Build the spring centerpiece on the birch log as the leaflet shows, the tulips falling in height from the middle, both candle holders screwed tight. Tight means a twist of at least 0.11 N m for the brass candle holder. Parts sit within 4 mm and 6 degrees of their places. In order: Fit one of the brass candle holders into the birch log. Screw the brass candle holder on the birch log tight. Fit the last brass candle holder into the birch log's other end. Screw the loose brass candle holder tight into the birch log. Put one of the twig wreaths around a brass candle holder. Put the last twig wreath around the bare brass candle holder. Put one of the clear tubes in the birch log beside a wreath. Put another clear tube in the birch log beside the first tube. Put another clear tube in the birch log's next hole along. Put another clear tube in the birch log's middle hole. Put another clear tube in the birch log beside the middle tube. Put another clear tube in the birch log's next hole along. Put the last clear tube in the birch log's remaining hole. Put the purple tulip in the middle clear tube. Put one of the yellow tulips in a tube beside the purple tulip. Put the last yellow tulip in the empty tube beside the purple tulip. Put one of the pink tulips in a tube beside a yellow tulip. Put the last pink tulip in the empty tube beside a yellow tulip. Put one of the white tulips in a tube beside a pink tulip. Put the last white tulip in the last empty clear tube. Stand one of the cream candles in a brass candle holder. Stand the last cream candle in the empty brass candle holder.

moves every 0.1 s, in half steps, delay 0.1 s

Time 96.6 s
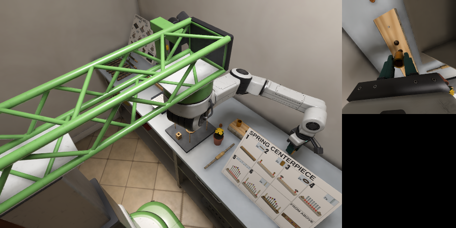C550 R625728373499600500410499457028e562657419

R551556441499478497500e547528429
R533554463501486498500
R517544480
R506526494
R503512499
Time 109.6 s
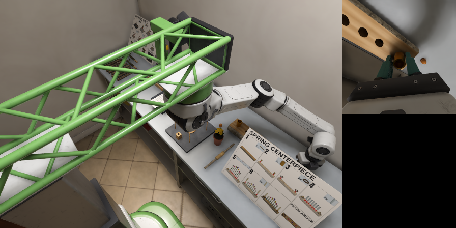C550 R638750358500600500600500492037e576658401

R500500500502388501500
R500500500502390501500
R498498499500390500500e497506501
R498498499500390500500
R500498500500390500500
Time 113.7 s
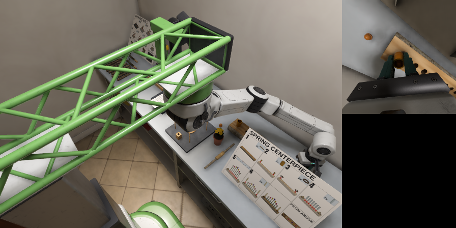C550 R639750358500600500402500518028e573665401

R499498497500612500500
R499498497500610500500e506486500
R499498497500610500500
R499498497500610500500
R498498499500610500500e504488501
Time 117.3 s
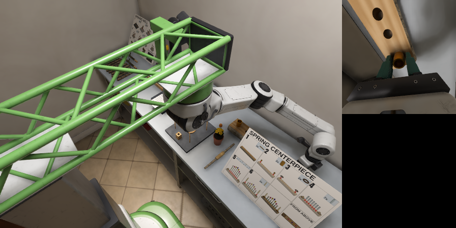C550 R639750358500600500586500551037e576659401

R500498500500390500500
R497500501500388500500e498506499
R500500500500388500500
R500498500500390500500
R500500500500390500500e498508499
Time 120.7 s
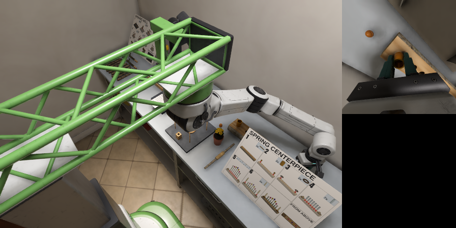C550 R638750358500600500400500509029e573665401

R500500500500610500500
R500500500500610500500e506488500
R500500500500610500500
R500500500500610500500
R500500500500612500500e504490499
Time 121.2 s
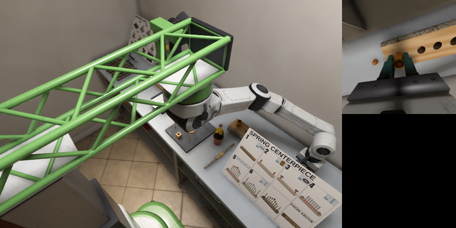C550 R638750358500600500455500589029e575662401

R500500500500612500500
R500500500500610500500e504488501
R500500500501610498500
R500500500501612498500
R501500498500612500500e505492497
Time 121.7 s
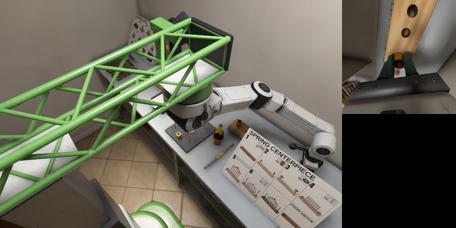C550 R638750358500600500553500585029e576660401

R501500498500610500500
R501500498500610500500
R501500498500610500500e505492497
R499500497500612500500
R499500497500612500500
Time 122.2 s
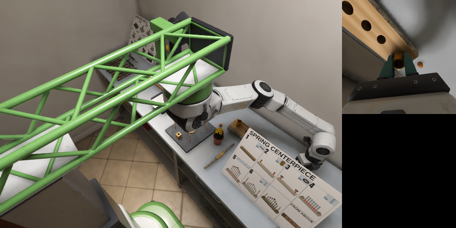C550 R639750358500600500600500500029e576658401

R500500500500612500500e502494501
R500500500498608499500
R500500500498590499500
R500500500500564500504e503494499
R500500500501536498492
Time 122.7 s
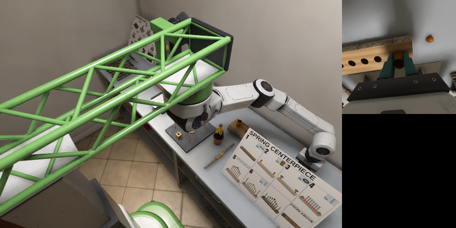C550 R638750358500600500558500418028e577657401

hold
R500500500
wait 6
R500502500
hold
hold
R500502500500502500510
R500502500500502500509
hold
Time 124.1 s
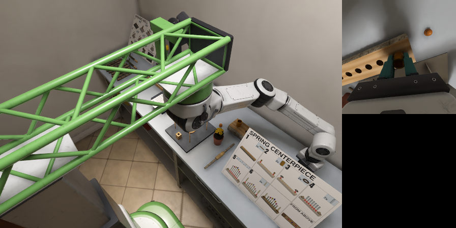C550 R638751358500600500545500411028e577656401

hold
R500494500
R500486500
R500472500
R500460500
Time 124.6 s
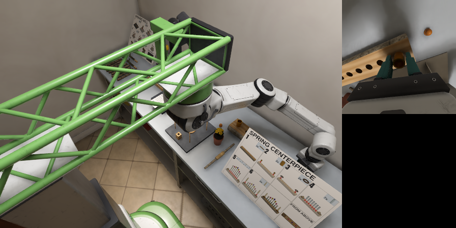C550 R638750358500600500544500410037e577656401

R494448506500496500540
R482436517500486500540
R462434538499476502540e472456558
R439442562499466502540e451456579
R422456584500458500538e430462591
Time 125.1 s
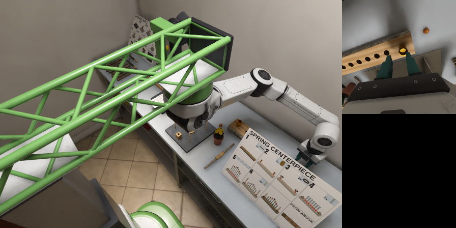C550 R635735362501600500552500415042e574647410

R412470593500452500500e412470593
R407480596499448502500e402478587
R407486596499444502500e396484577
R407492598499438502500e391484569
R407496598499436502500e388486560
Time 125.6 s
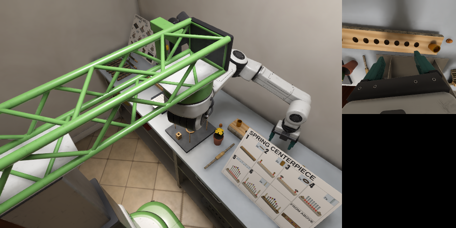C550 R612727386501600500584499446080e551639433

R407496598499434502500e382488552
R407496596499430502500e379492542
R407498596500428500500e375492533
R407498596500428500500e368506522
R410496594499428502500e366520510
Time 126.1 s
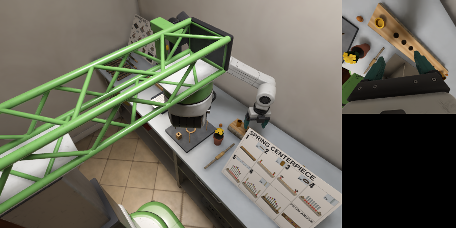C550 R590726409501600500600499499080e519636446

R410496593499428502500
R410496593500428500500
R410496594502426501500e384516483
R410496594501426503500e392524475
R410498594499428502500e406514473
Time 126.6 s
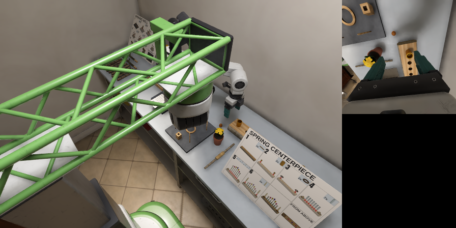C550 R563725437501600500574499567080e485640446

R409498596500428500500e414500474
R407496596502430501500
R409496596502432501500
R409496596500434500500e451498477
R407500596500436500500e462498481
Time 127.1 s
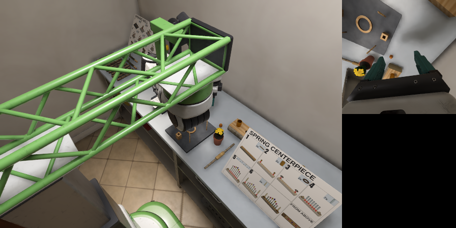C550 R541725460500600500523500597080e463642439

R409502596500440500500e472502484
R409512596500444500500
R410522594502446501500
R414538589502452501500
R420556583502458501500e522534503
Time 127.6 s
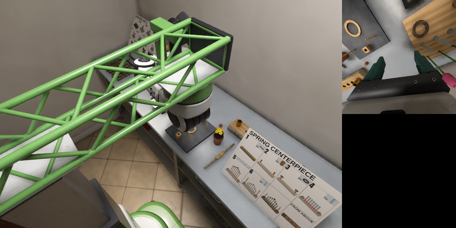C550 R517726486500600500467501594080e456645434

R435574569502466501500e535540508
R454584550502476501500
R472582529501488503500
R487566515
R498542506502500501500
